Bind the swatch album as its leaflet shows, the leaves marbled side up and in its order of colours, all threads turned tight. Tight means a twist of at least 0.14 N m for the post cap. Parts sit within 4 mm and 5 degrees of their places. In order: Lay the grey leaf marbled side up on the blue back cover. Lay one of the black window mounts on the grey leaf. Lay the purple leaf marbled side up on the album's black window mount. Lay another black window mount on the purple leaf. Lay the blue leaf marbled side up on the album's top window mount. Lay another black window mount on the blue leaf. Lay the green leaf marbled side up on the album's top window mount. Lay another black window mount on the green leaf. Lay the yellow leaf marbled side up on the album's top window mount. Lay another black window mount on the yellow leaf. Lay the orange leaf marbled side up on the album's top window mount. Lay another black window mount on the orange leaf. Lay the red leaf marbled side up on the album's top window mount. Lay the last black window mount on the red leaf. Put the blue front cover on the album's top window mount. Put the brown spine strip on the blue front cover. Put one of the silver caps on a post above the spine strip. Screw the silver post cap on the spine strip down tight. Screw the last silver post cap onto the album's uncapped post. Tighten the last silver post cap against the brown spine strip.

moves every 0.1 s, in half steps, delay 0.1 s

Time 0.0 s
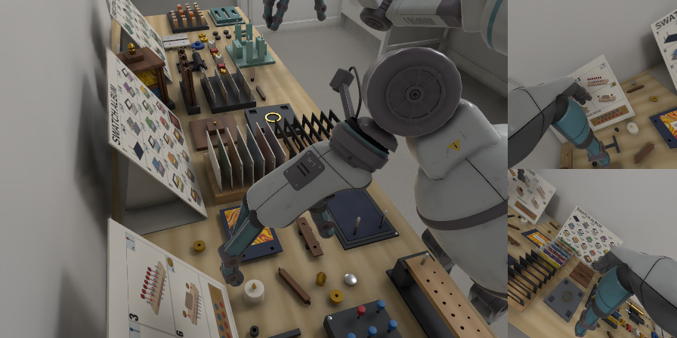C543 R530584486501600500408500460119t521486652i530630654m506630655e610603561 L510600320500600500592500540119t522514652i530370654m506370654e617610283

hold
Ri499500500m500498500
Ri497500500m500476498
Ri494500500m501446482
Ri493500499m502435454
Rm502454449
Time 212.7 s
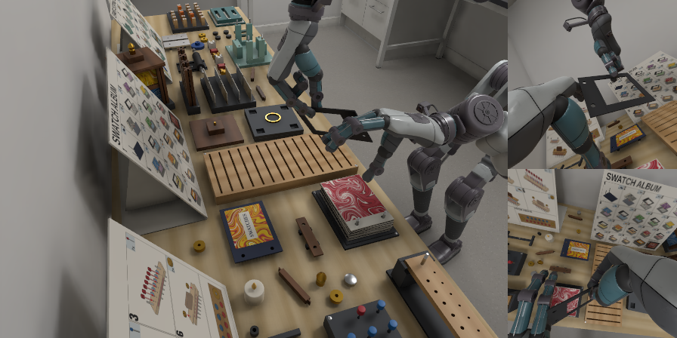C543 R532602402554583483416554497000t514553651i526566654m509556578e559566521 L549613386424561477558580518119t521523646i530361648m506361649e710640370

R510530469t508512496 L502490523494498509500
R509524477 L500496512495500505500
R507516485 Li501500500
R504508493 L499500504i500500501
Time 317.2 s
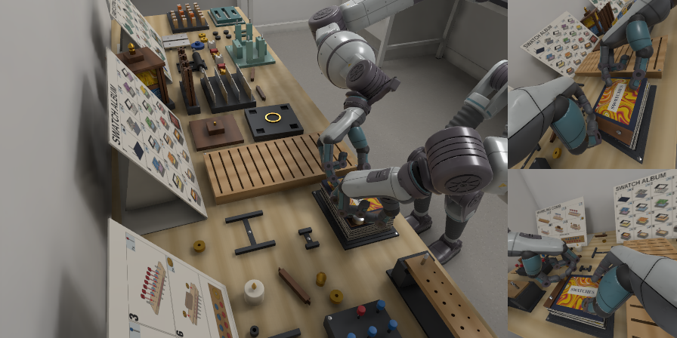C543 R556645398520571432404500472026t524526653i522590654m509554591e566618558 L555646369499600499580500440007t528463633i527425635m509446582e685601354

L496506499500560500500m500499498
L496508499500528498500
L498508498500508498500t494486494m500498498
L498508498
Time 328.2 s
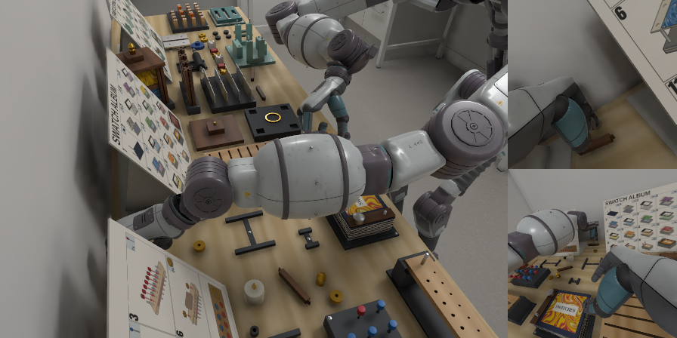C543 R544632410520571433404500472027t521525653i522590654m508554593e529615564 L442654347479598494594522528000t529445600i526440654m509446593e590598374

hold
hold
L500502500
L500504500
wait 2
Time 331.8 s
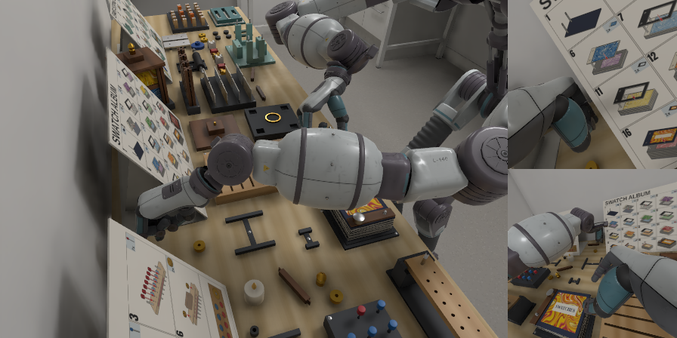C543 R544632410520571433404500472027t521525653i522590654m508554593e529615564 L451650363479598493594522528000t529445600i526441653m509446593e602604364

L500478498
L500492500
L500498500
hold
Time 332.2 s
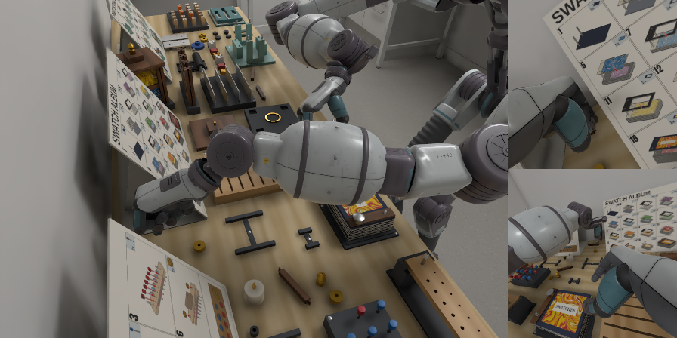C543 R544632410520571433404500472027t521525653i522590654m508554593e529615564 L451647363479598493594522528000t529445600i526441653m509446593e602603363

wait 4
L500502502
hold
hold
hold
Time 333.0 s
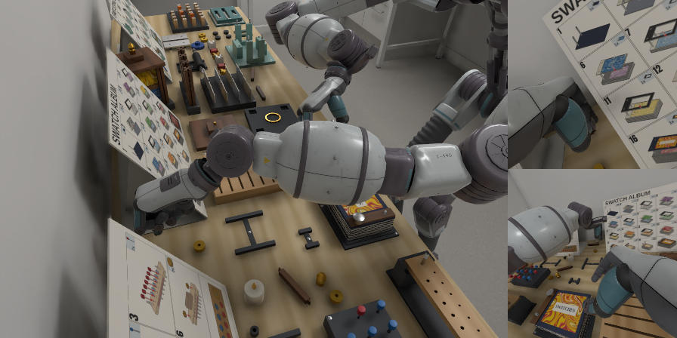C543 R544632410520571433404500472027t521525653i522590654m508554593e529615564 L451647363479598494594522528000t529445600i526441653m509446593e602603363

L491502486499500506500
L481504470498500512500
L474508458497500516500
L470508455495500517500
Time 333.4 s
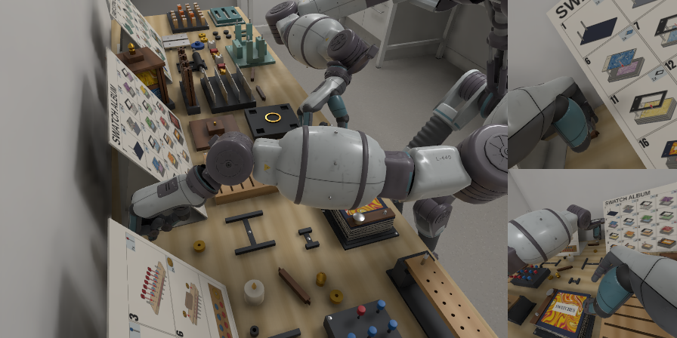C543 R544632410520571433404500472027t521525653i522590654m508554593e529615564 L448648358472596492592529527000t529445600i526441653m509446593e601604364

L470508453495500517500e495502507
L474506458495500517500
L479502469495500513500
L487502481496500509500
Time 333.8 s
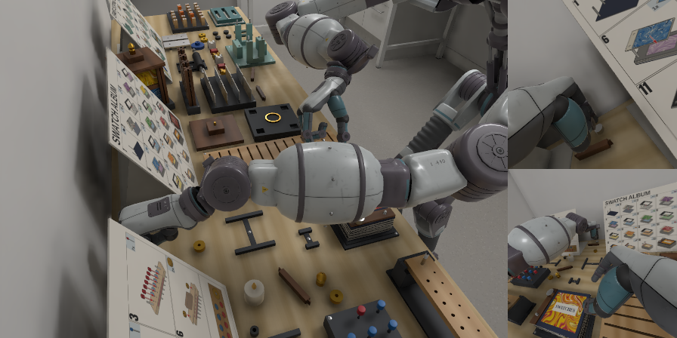C543 R544632410520571433404500472027t521525653i522590654m508554593e529616564 L442649349462592489588539526000t529445600i526441653m509446593e600605366

L494500491
hold
hold
hold
L499518494
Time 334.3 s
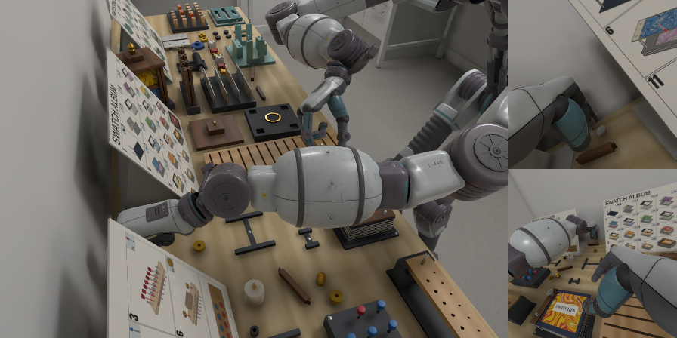C543 R544632410520571433404500472027t521525653i522590654m508554593e529616564 L441649348460591488587541526000t529445600i526441653m509446593e599605367

L500532488
L500534492
L501522496
L500512500
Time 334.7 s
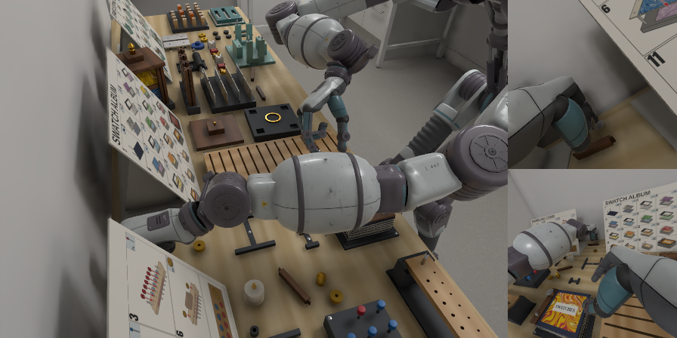C543 R544632410520571433404500472027t521525653i522590654m508554593e529616564 L441655346460591488587541526000t529445600i526441653m509446593e599607368

hold
hold
L500504500
Li500501500
L500504500
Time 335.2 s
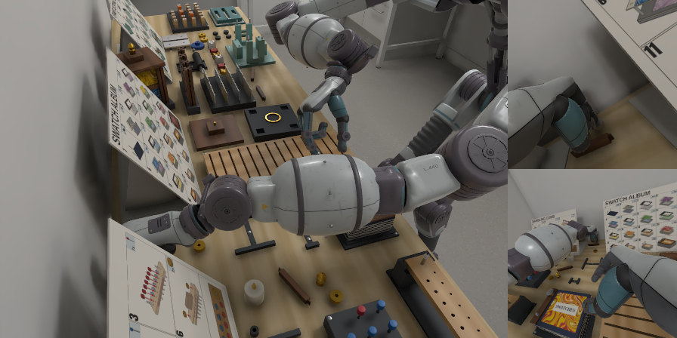C543 R544632410520571433404500472027t521525653i522590654m508554593e529616564 L441655346460591488587542526000t529445600i526440654m509446593e599607369

L500506502
L498506508
L497506514
L497506518i500501500
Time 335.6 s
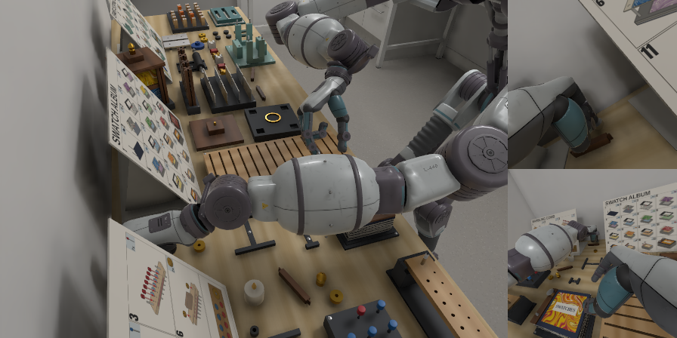C543 R544632410520571433404500472027t521525653i522590654m508554593e529616564 L441655348460591488587542526000t529446600i526440654m509446593e599608369

L497506518
hold
hold
hold
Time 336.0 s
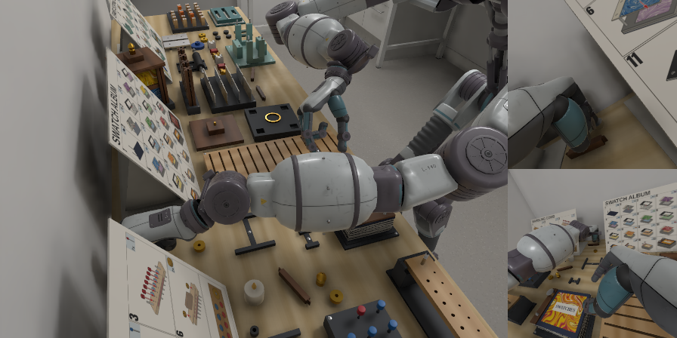C543 R544632410520571433404500472027t521525653i522590654m508554593e529616564 L440655350460591488587542526000t529445600i526440654m509446593e599609369

L497504514i500502499
L497504526
L497506534i501504499
L498506532i500503499
